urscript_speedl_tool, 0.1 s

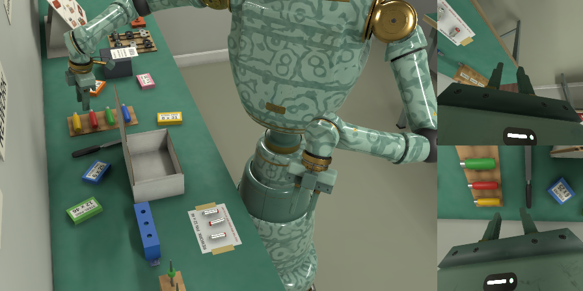R -399 830 1153, -12 99 -1, 52 5 -85, 40. L 225 837 730, -18 91 -38, 92 2 -38, 30. Base. Camera 984, 2 65 76, 100 -3 0

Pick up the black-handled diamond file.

speedl(in_tool([-0.013, 0.078, 0.149, -0.12, 0.67, 0.07]), a=5) # right
rq_move(162) # right
speedl(in_tool([0.000, 0.000, 0.000, 0.00, 0.00, 0.00]), a=5) # left
rq_move(185) # left
set_base([0.000, 0.000, 0.00])
